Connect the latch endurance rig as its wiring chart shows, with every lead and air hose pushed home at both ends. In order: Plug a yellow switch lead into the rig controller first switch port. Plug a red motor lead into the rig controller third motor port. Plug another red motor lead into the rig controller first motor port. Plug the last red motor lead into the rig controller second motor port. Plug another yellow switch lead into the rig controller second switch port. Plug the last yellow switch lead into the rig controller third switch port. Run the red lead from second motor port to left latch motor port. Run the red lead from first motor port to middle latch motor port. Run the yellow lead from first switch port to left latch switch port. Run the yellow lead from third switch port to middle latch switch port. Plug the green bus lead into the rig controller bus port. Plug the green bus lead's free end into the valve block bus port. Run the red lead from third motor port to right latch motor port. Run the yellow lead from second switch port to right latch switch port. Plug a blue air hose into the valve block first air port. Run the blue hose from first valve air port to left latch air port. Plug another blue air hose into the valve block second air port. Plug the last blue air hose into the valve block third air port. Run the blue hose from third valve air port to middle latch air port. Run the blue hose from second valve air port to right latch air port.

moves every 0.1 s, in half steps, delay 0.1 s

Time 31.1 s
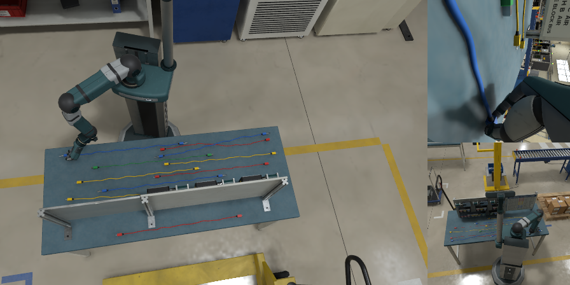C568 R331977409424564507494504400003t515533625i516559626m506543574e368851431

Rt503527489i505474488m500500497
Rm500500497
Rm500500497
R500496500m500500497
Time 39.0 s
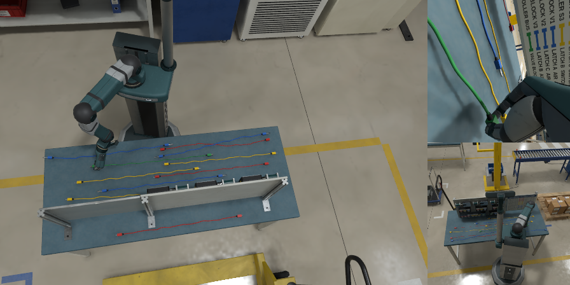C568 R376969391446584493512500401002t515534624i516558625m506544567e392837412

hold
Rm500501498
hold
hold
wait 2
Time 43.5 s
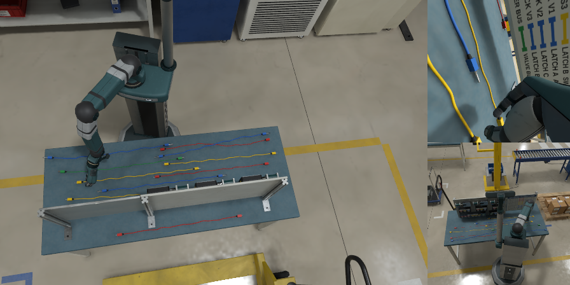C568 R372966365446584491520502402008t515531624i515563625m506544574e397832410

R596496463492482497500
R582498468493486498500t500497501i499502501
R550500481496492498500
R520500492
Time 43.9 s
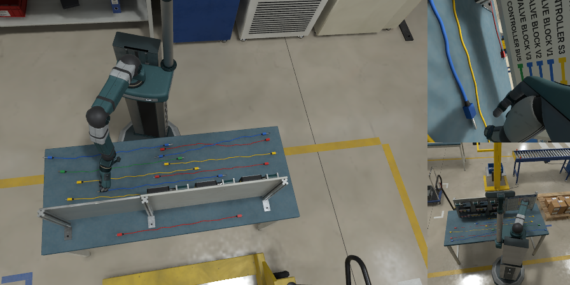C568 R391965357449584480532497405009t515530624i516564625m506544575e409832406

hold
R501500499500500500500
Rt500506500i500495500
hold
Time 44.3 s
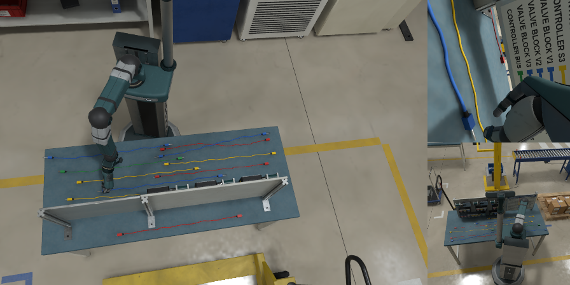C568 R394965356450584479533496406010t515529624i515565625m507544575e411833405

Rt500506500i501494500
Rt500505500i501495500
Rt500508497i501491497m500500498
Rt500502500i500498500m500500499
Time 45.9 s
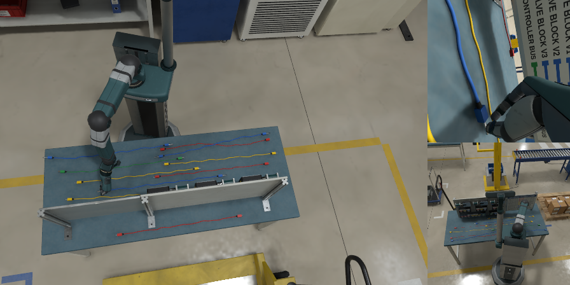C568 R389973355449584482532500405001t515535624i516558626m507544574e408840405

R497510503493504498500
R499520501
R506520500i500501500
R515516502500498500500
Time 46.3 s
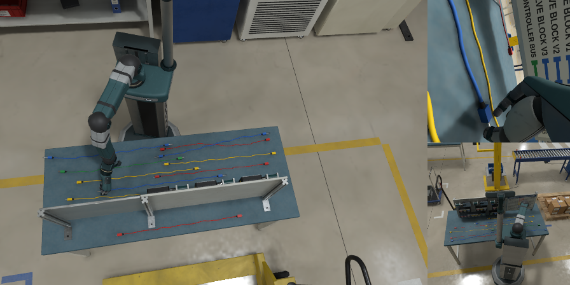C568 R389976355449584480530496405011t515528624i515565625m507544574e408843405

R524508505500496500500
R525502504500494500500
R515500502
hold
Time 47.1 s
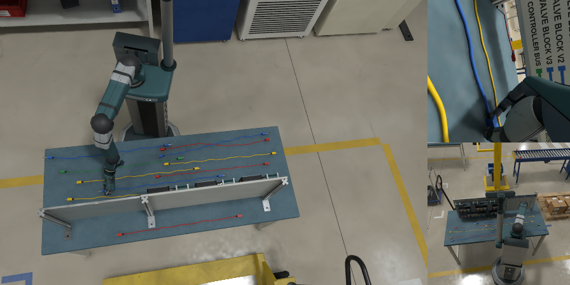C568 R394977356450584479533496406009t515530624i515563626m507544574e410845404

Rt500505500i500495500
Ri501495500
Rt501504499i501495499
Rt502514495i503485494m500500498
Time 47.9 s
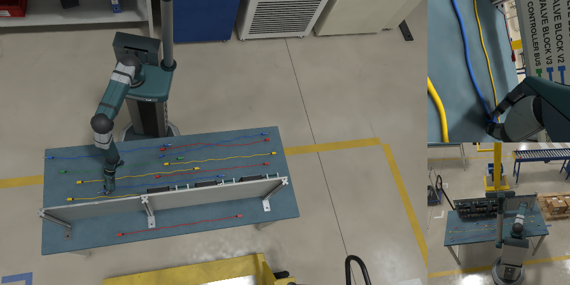C568 R394977356450584479533496406001t514535624i517557625m507544571e410845404

R500480500m500500497
R500460500m500500497
R500448500
R500448500m500500497
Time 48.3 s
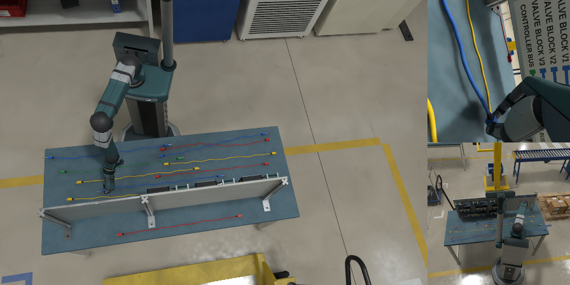C568 R394972356450584478533496406001t514535624i516557625m507544567e410841404

R500466500
Rm500500497
hold
hold
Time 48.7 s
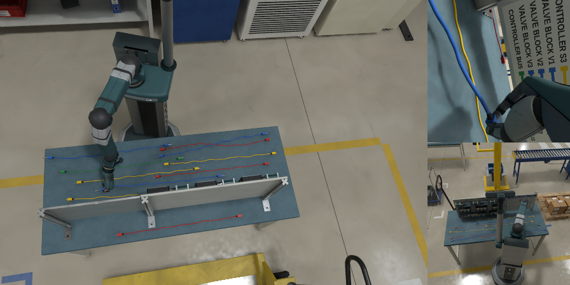C568 R394966356450584478533496406001t514535624i516557625m507544564e411834405

hold
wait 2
R463500493499506501500t506531485i506471485m500501499
R427500486497512503500t506533484i506469483
R402502482498516504500t507534483
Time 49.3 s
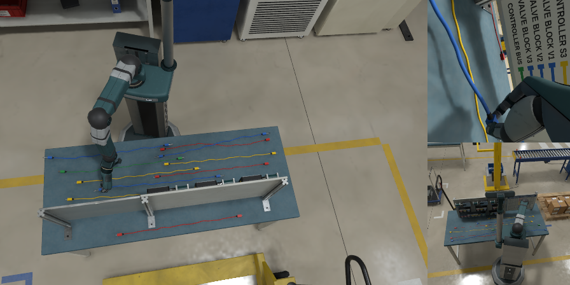C568 R389966355448583479530495405001t514535624i516557625m507545563e409834405

R392502480498516504500i507468482
R388500481498516504500
R388498481498516504500
R386498480497516506500
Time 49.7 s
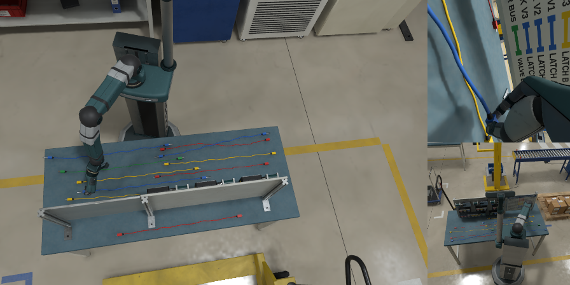C568 R366966351444582485519495402001t514535624i516557625m507545563e398838409

R386500480497514506500
R388500481498514504500
R388502481498514504500
R386502480497512506500
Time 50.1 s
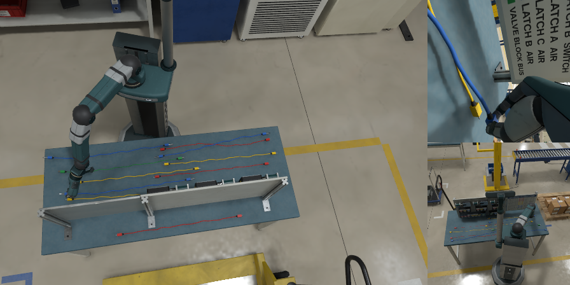C568 R342967347441580490509494401001t514535624i516557625m507545563e389844413

R390506481497510506500
R410520485498508504500
R435536489498506504500
R465544494
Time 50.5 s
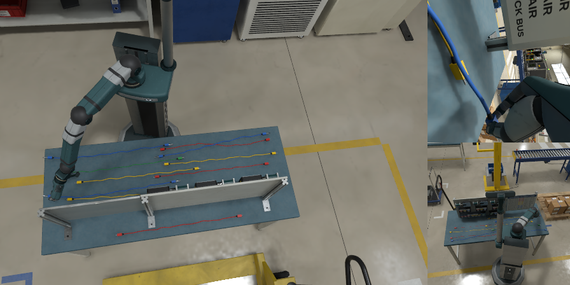C568 R321970344438578494502493400001t514535624i516557625m507545563e383856418

R490542498
R500526500
Rt505526489i505475488
Rt502509497i502491497
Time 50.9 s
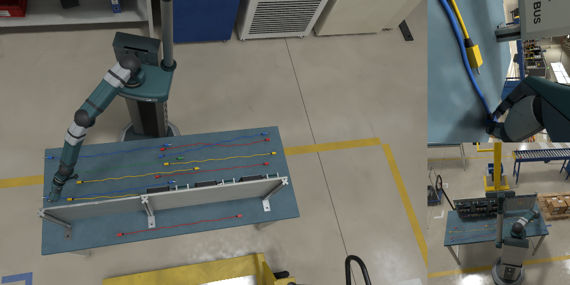C568 R318976343437577494501493400001t514535624i516557625m507545563e383868421

R503500500t500499500i500501500
Rt500497500i499503500
Rt500496500i499505500
R500500500t501494500i499507500m500499505
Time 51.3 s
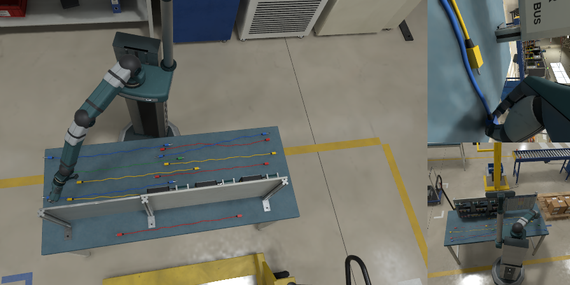C568 R318976343437577493501493400005t514532624i516560625m507545563e383868421

Rm500499504
Rt501498500i500503500m499499507
Rm499500504
Rm500501504
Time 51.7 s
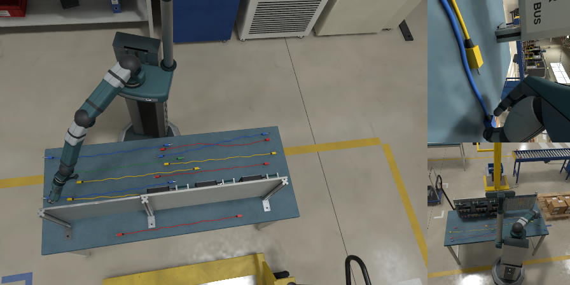C568 R318977343437577493501493400012t515528624i515566625m506544569e383868421

Rm500500502
Rm500500502
Rm500500502
R501496501m500500502
R507472502m500500502
R517450509500500497500
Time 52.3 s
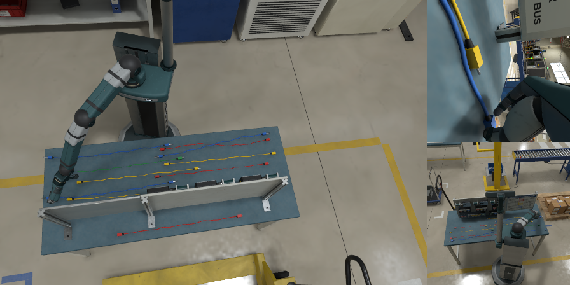C568 R318976343437577493501493400012t515528624i515566625m506544573e383868421

R528448534500504494500m500500501
R538462562500508489500i500499500
R545478584499512484500t500504499i500495499m500500499
R546490594501514483500t500500501i500499500m500500501
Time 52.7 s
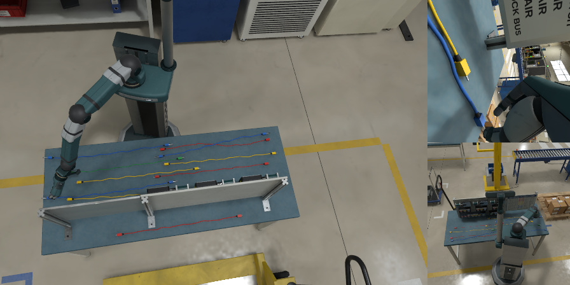C568 R324967350440580495499492400012t515528624i515566625m506544574e381850418

R545498597502516482500t500499500m500500501
R545498597502516482500t500499500i500501500
R545498597501518483500
R545498597501518483500
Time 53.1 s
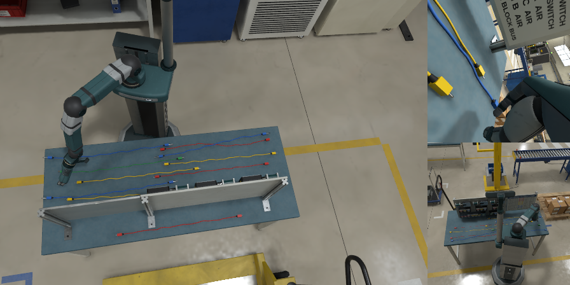C568 R335966370450586500487493401011t515528624i515565625m506544574e380837420

R545498597501518483500
R545498597501520483500i500501500
R545498597501520483500t500504499i500497499m500500499
R545498597501520483500t500499500i500501500m499500500
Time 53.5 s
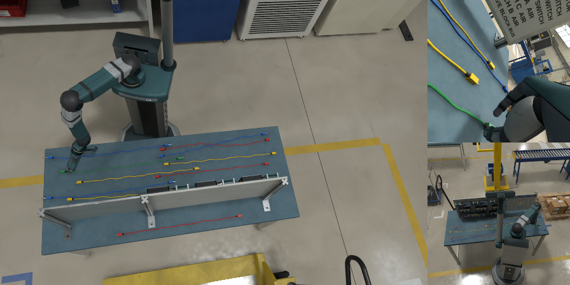C568 R346965390461592505473494404010t515529624i516565625m506544575e378829424

R544498595499522484500t500504499i500496499m500500499
R544498595499522484500t500497501i500503501m500500501
R540498585501520486500t500504499i500497499m500500499
R532500571500518489500t501510498i501491498m500500497
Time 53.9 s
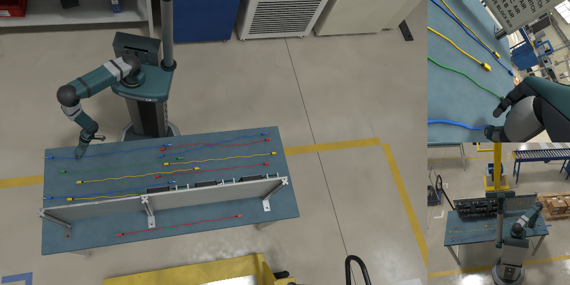C568 R356965410473596510458498409008t515531623i516563625m506544574e375826428

R519500542t500499501i499502501m500499500
R506500516500504497500t500502500i500499500m500499500
Rt499493502i499506502m500500502
hold
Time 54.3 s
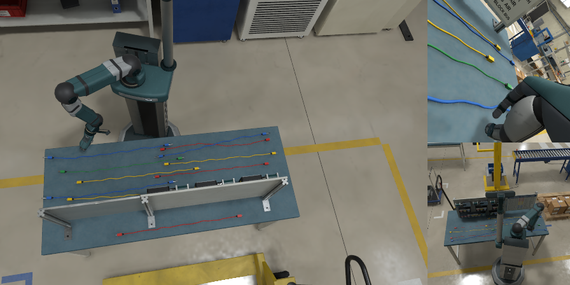C568 R361964419479597512451500413004t515533624i516562625m506543573e372825430

R499500501
Ri500501500 B499500506
B496500516
B493500528
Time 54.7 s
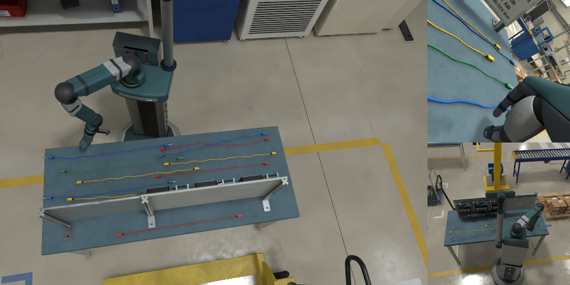C568 R362964419479597512451500413010t515529625i515565626m506543574e373825430

R501500501 B490500539
B488499549
R501500499 B486499558
B484499566
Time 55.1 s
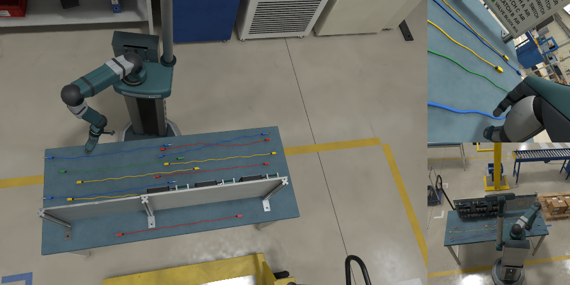C568 R371965416478597509461500408010t515529625i515564626m506544574e381826427

B482499571
B481499576
R501500501 B480499580
B479498582
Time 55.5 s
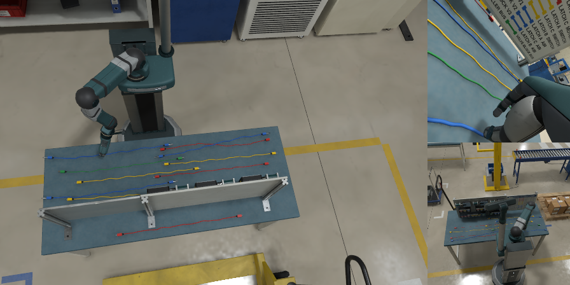C568 R390965412477597505480500402010t515529625i515564626m506544574e398825425

B480498581
B481499577
B482499573
B483499569
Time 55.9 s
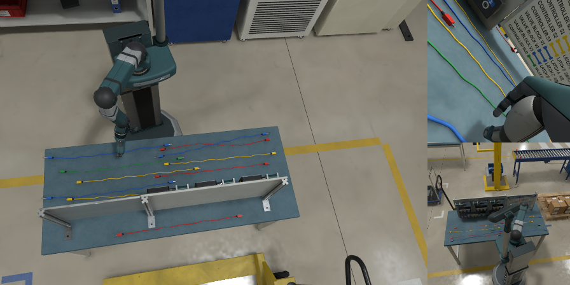C568 R413965412476597499504500400010t515529625i515564626m506544574e417826427

B484499562
R500500500 B486499553
B489499543
R499500499 B492500533
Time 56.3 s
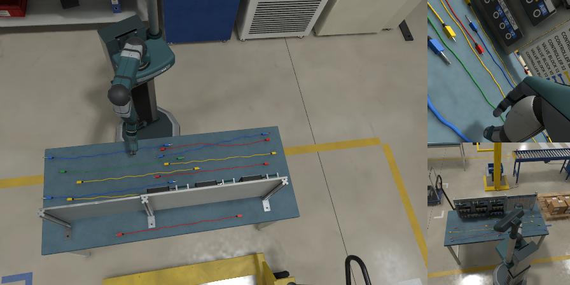C568 R430965417477597494523500403010t515529625i515564626m506544574e431826432

B495500521
B498500511
R499500499 B503500510
R499500499 B510500523
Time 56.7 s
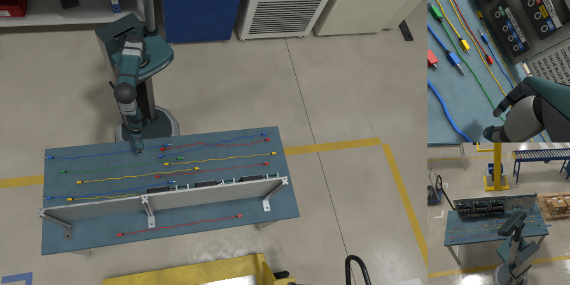C568 R436965419477597493529500404010t515529625i515564626m506544574e436826434

R501500499 B518500541
B524501556
B526501562
R501500501 B525501560
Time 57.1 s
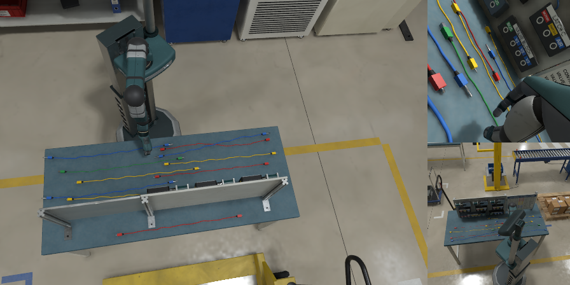C568 R452964415478597491539500408010t515529625i515564626m506544574e450825431

B521501550
R499500501 B515500535
B507500515
R497500500
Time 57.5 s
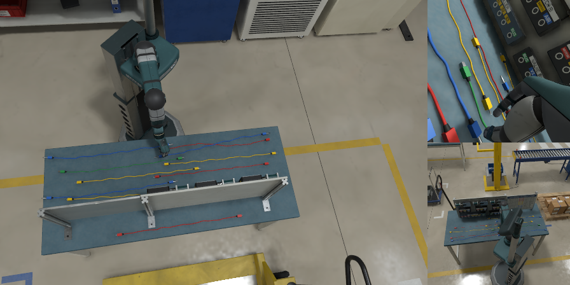C568 R475965414480597487552500415010t515529625i515564626m506544574e471825428

hold
hold
hold
hold
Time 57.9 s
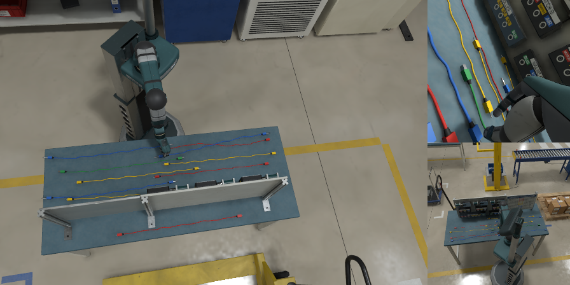C568 R475965414480597487553500415010t515529625i515564626m506544574e471826428

hold
R489500500500504500500
R480500499500506500500
R484500501
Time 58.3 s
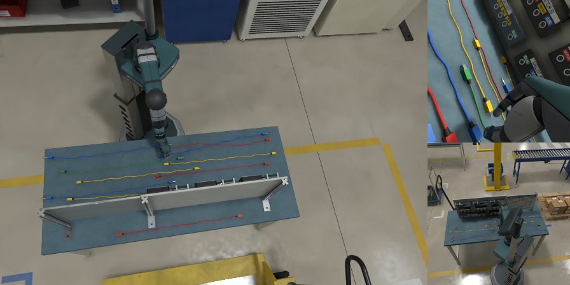C568 R474965413480597488552500415010t515529625i515564626m506544574e470826428

hold
R497500500
hold
Rt500507500i500494500
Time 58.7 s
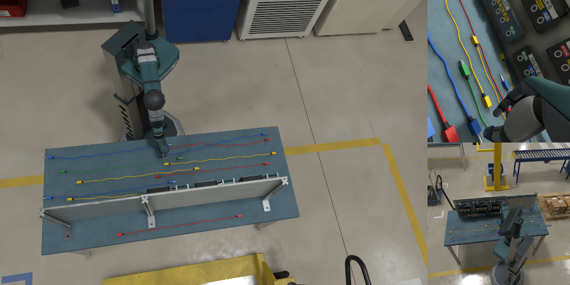C568 R472965414479597488550500414010t515529625i515564626m506544574e469826428

hold
Rt500507500i500494500
Rt501505499i501495499
Rt501513495i502486495m500500498
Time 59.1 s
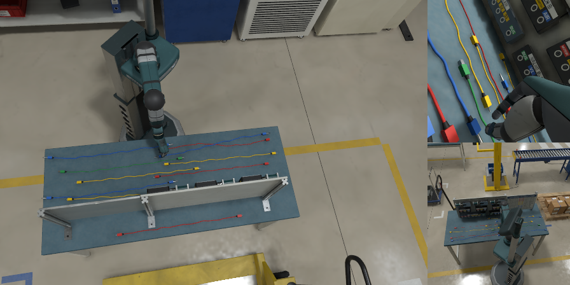C568 R472965413479597488550500414001t515535625i516559626m506544574e469826428

Rt501505498i501495498m500500499
R499502499t501509497i501492497m500500497
R492516497500502500500t500501500i500499500m500500497
R482530495500506500500t500500501i500501500m500500497
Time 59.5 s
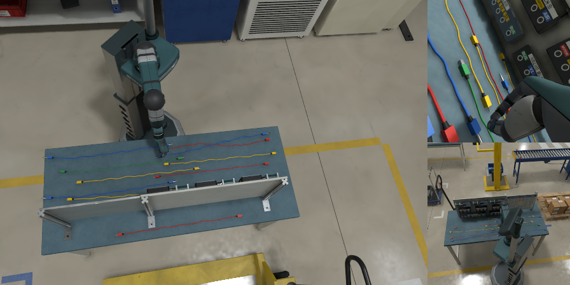C568 R472965413479597488550500414000t515541623i517553624m506544573e469826428

R485538495t500499500m500500497
R493538498t500497501i499504501m500500504
R497524500t500503499i500498500m500500504
Rt501509497i501492497m500500501
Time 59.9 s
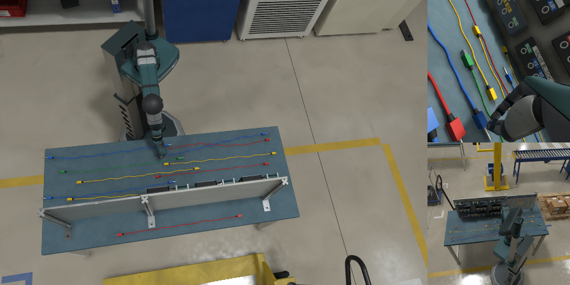C568 R470972413479597489548500412000t515540624i516554624m506544570e467833426

Rt501514495i502487495m500500497
Rt500496501i500503501m500500501
Rt500488502i499510502
Rt500485501i499513501
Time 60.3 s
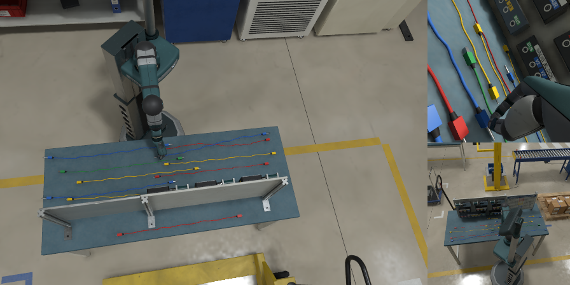C568 R469973413479597488548500412000t515542623i517553624m506544571e467834426

R501502501
R500512500
R503522500t500498500
R511520503500498500500
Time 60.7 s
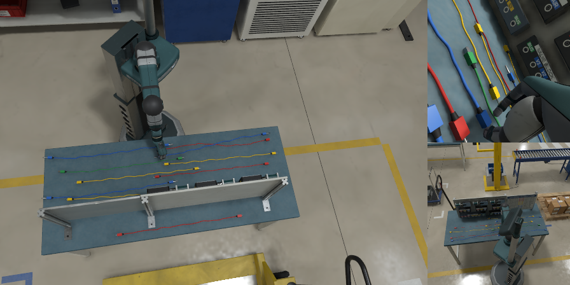C568 R469974413479597488548500412012t515528624i516565625m506544574e467835425

R520512506500494500500
R515506505
hold
hold
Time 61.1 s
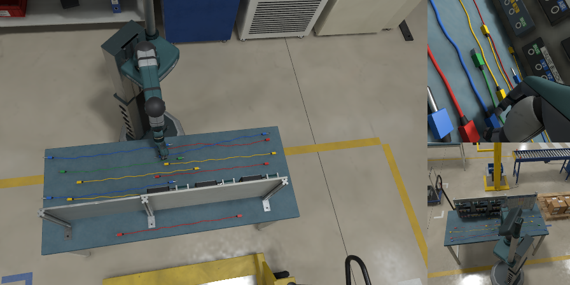C568 R472977413479597488550500414013t515527624i516566625m506544574e469839426

Rt500505500i500496500
hold
Rt500505500i500496500
Rt500504500i500496500
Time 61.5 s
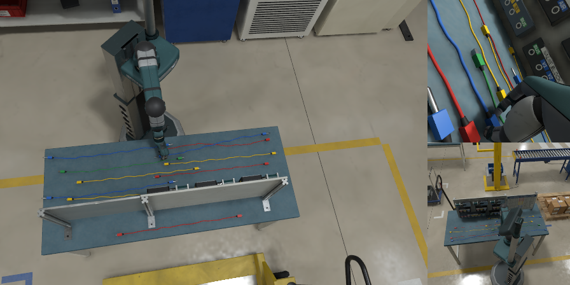C568 R472977413479597488550500414008t515530624i516563625m506544574e469839426

Rt500504500i500496500
Rt500502500i500496500
Rt500509497i501491497m500500499
Rt502519493i503482493m500500497
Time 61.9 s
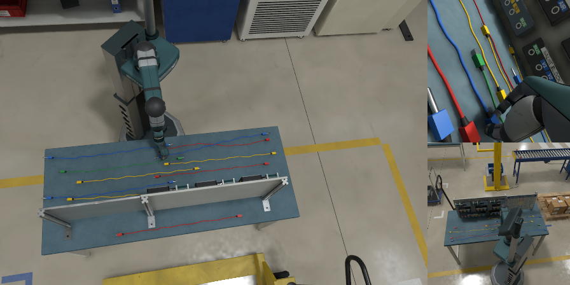C568 R472977413479597488550500414004t515533625i516560626m506544574e469839426

Rt503527488i505474487
Ri505476488m500500497
Rt504527489i505475488m500500497
Rm500500497
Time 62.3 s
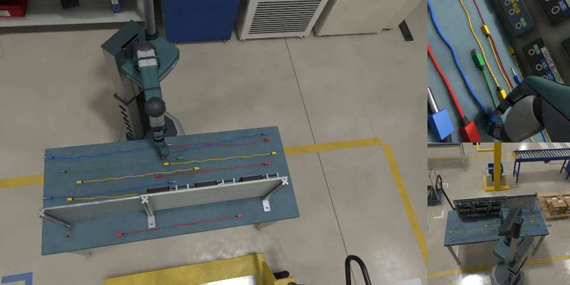C568 R472977413479597488550500414001t514535624i516558625m507544571e469839426

R500496500m500500497
R500480500
R501460501m500500497
R500448500
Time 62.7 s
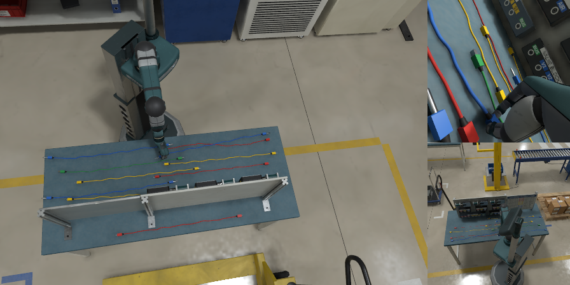C568 R472976413479597488550500414001t514535624i516558625m507544567e469837426

R500448500m500500497
R500468500
R500488500
Rm500501498
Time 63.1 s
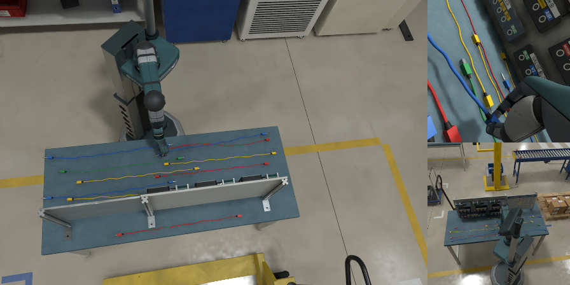C568 R472966414479597488550500414001t514535624i516558625m507544564e469827427

hold
hold
hold
R506464497504504496500
R510426496510510493500t506532485i506470485
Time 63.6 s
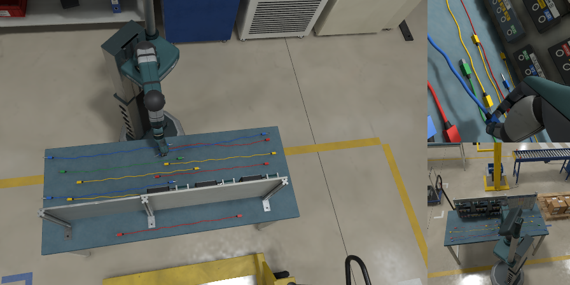C568 R472966414479597488550500414001t514535624i516558625m507545562e469827427

R512400495512512492500t506533484i506469484
R512390495513514491500
R513386493514514492500i506469483
R514386495514514492500
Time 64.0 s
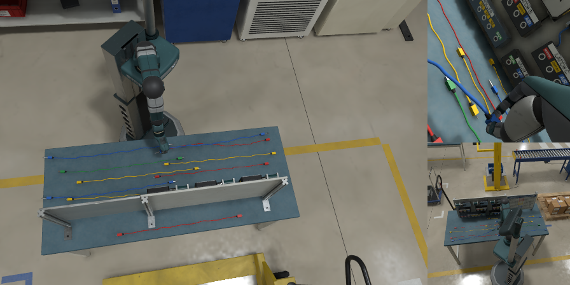C568 R475947413484599497543504410001t514536624i516558625m507545562e468805436

R516386496514514492500
R516384496514512495500
R514386498513508496500
R516386499510506496500
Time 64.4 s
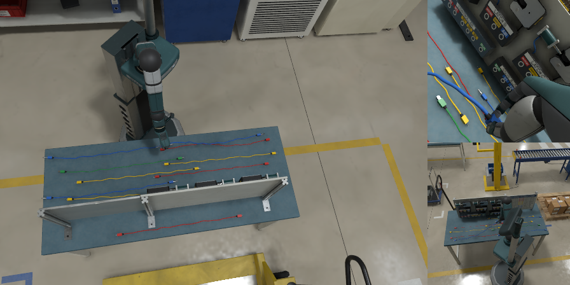C568 R478923412490599508535511407001t514536624i516558625m507545562e465782455

R516386499509506498500
R517384501510504499500t507533483
R517384501510502499500
R517386501507502499500
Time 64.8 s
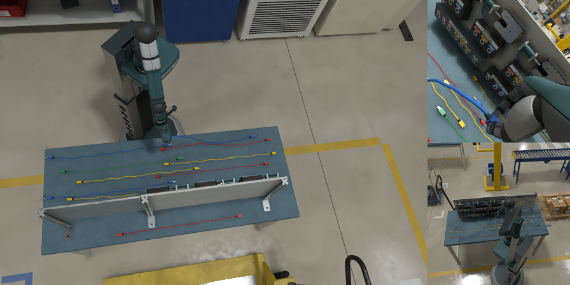C568 R481899413492599515531516406001t514536624i516558625m507545562e460768477

R513386499506502500500
R506384497506502500500
R496384496
R485386495499502501500
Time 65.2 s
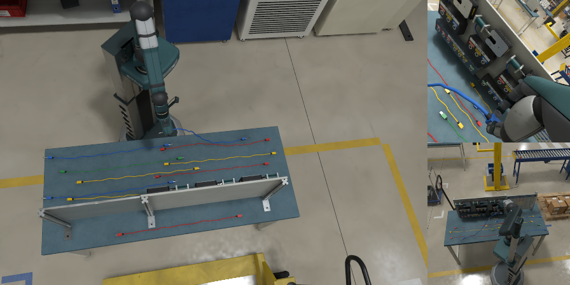C568 R483874413493598519530520407000t514536624i516558625m507545562e455762495

R471390495497502503500t508532484
R458396493494502503500
R438408489490502507500
R419426485487500509500
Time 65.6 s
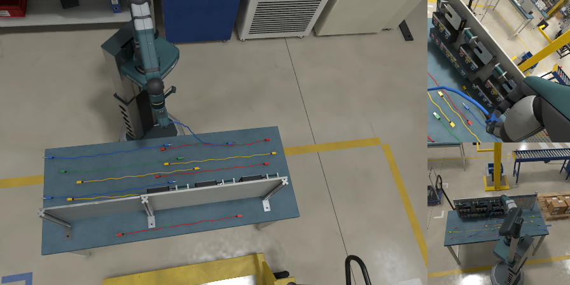C568 R478851412492598516528518406001t515536624i516558625m507545562e451761509

R402450485487502512500
R390472484484502515500
R385488481484502518500
R382498481485502519500
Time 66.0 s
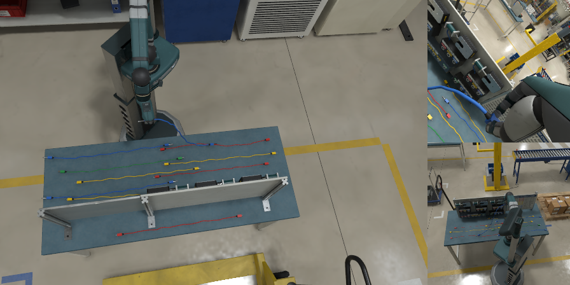C568 R459839409485599506526510404001t515536624i516558625m507545562e450762518

R379504481486502521500
R379510481486502523500
R380520482489502524500
R383532485493502522500
